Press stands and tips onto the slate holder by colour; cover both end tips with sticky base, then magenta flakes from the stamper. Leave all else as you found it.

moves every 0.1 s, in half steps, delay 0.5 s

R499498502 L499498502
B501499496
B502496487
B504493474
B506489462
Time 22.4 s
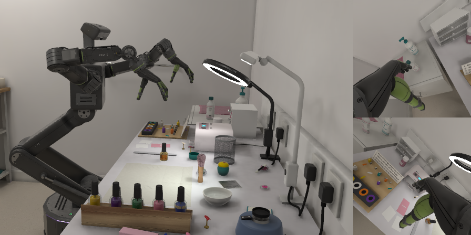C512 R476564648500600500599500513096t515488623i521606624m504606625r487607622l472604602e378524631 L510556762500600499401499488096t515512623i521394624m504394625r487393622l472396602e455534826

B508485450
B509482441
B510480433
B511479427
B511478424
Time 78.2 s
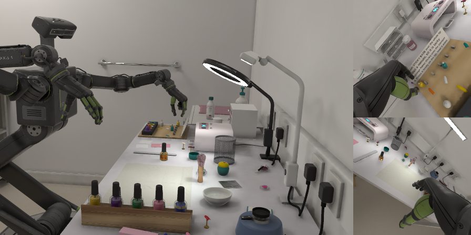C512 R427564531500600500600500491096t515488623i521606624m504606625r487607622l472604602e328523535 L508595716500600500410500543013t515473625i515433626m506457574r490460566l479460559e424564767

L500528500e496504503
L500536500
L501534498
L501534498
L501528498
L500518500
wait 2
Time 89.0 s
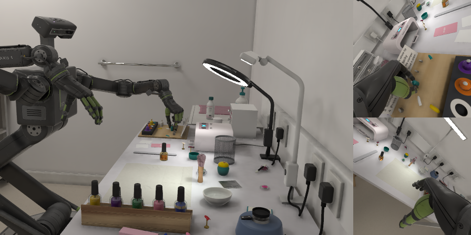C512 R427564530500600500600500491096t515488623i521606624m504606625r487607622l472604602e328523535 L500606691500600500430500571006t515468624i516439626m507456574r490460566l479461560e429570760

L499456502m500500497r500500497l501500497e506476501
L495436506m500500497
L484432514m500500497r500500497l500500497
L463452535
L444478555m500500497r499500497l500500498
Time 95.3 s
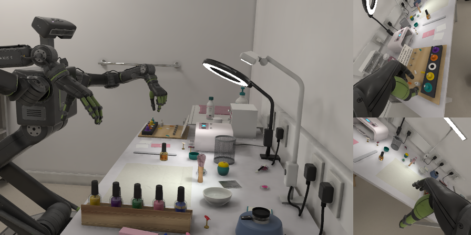C512 R427564531500600500600500491096t515488623i521606624m504606625r487607622l472604602e328524535 L479589715500600500441500581013t515473624i515433625m506457574r490459566l479461559e408561780

hold
hold
hold
hold
hold
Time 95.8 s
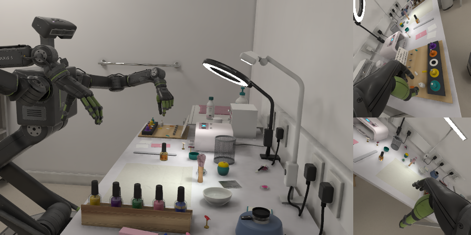C512 R427564531500600500600500491096t515488623i521606624m504606625r487607622l472604602e328524535 L486594714500600499458500591013t515473624i515433625m506457574r490460566l479461560e416564774

hold
L500514500
L501528498
L501538498502502501500
L501538498
L501534498500500500500
L501528498
L501518498
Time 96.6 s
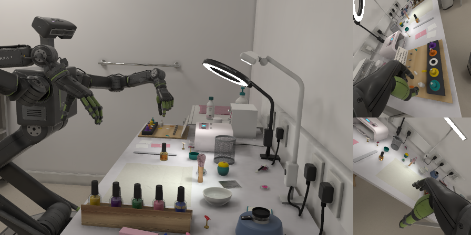C512 R427564531500600500600500491096t515488623i521606624m504606625r487607622l472604602e328524535 L486596714500600499458501591013t515473624i515433625m506457574r490460566l479461560e415565774

L500506500
hold
Lt500496500i500504500
hold
Lt500496500
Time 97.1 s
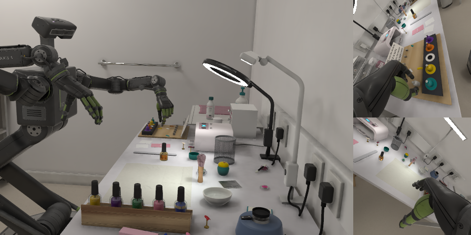C512 R427564531500600500600500491096t515488623i521606624m504606625r487607622l472604602e328524535 L486605714500600500458500591013t515473624i515433625m506457574r490460566l479461560e415568774

Lt500496500i500504500
Lt500496500i500504500
Lt500496500i500504500
Lt500498500
Lt501495498i501506498r500500499l500500499
Lt501489496i502512496m500500497r500500497l500500497
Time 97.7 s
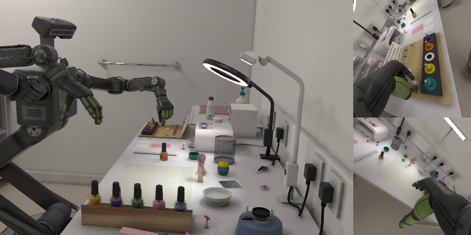C512 R427564531500600500600500491096t515488623i521606624m504606625r487607622l472604602e328524535 L486606714500600500458500591008t515470624i516436625m506457574r490460566l479461560e415569774

Lt502484494i503516494l501500497
L500496500m500500497r500500497
L500478500t501484495m500500497r500500497l501499498
L500456500t501485495m500500497l501499498e504478502
L495438496m500500497r500500497l500500498
